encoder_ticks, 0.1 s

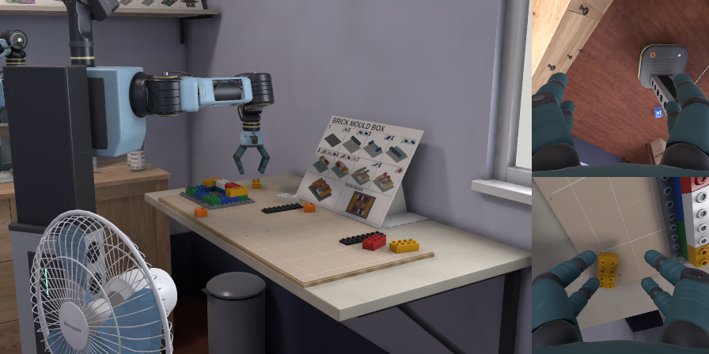R joints 92 45 -106 75 -84 77 90, 554 -292 84, -2 1 -100, -48 88 2, 52, tips 19 -34 131, 19 34 131, -19 34 131, -19 -34 131. L joints 92 105 -62 125 -72 114 -66, 287 420 298, 0 0 -100, 0 -100 0, 112, tips 19 66 131, 19 -66 131, -19 -66 131, -19 66 131. Torso joints 735. Base. Camera -1366 -996 510, 92 31 -22, 32 -95 -1
3096,2563,844,2899,1094,2927,3068,52,19,-34,131,19,34,131,-19,34,131,-19,-34,131,3095,3240,1345,3475,1229,3350,1302,112,19,66,131,19,-66,131,-19,-66,131,-19,66,131,735,0,0,2048

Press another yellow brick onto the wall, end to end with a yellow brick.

3064,2469,855,2727,1105,2917,3079,52,19,-34,131,19,35,131,-19,34,131,-19,-34,131,3096,3242,1345,3476,1230,3350,1301,112,19,66,131,19,-66,131,-19,-66,131,-19,66,131,735,0,0,2048
